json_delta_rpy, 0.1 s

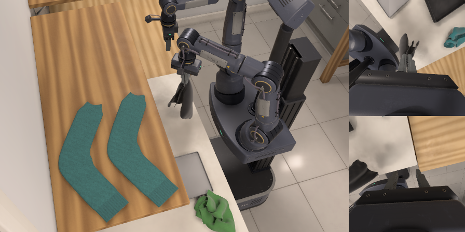R 345 -314 283, 0 0 -100, -20 -98 0, 49. L 356 -34 337, 0 0 -100, 77 -64 0, 3. Base. Camera 724 866 1466, -20 -54 -82, -95 30 3

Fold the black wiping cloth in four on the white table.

{"left": {"grip": 0.05}}
